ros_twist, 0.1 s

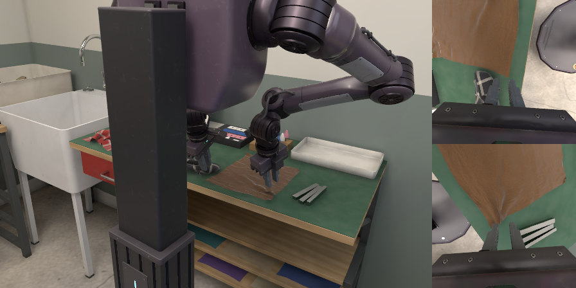R 332 -74 887, 35 -1 -94, 89 -31 33, 21. L 290 152 890, 34 2 -94, -94 -4 -34, 18. Base. Camera -565 -488 1404, 76 53 -38, 58 -81 2

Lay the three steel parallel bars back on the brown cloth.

right_twist: {linear: {x: 0.050, y: -0.065, z: -0.007}, angular: {x: 0.14, y: 0.16, z: -0.66}}
right_gripper: {position: 0.021}
left_twist: {linear: {x: 0.005, y: 0.023, z: 0.010}, angular: {x: 0.01, y: 0.16, z: -0.01}}
left_gripper: {position: 0.018}
cmd_vel: {linear: {x: 0.000, y: 0.000}, angular: {z: 0.00}}
